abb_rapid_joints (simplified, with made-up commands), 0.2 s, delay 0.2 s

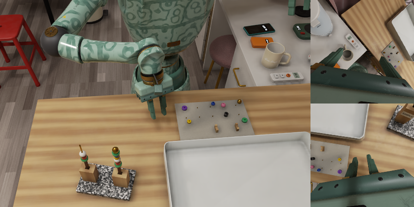R joints 87 47 -82 113 94 -99 -92, 530 -189 126, 33 4 -94, 15 -99 1, 28. L joints -24 71 72 140 139 -129 -75, 338 412 280, 43 -3 -90, 38 -90 22, 110. Torso joints 267. Base. Camera 1078 -372 874, -61 19 -77, 30 95 0
T_ROB_R: MoveAbsJ [87.2,46.7,-81.5,113.4,94.5,-98.9,-91.9], v10, fine, tool0;
T_ROB_R: g_MoveTo 27.6;
T_ROB_L: MoveAbsJ [-24.0,71.0,71.7,140.2,139.2,-128.5,-74.6], v10, fine, tool0;
T_ROB_L: g_MoveTo 110.0;
Set_torso [266.7];
Set_base [0.0,0.0,0.0];

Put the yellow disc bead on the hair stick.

T_ROB_R: MoveAbsJ [83.7,33.0,-84.8,109.2,87.5,-97.9,-87.6], v300, fine, tool0;
Set_base [0.0,0.2,0.0];
